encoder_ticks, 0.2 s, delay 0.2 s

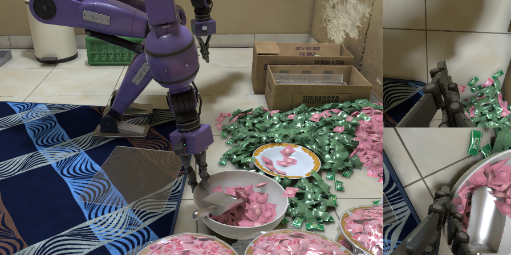R joints 29 78 -59 85 -9 -21 43, 307 -542 94, 22 -16 -96, 79 -55 27, 5. L joints 99 69 -127 129 12 -58 -133, 341 220 215, 9 2 -100, 96 25 9, 0. Torso joints 20. Camera 276 -1444 745, 0 88 -47, 100 0 0
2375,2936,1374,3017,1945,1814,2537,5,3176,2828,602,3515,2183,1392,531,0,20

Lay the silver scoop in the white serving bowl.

2384,2939,1364,3027,1977,1801,2560,30,3176,2828,602,3516,2183,1391,531,0,19
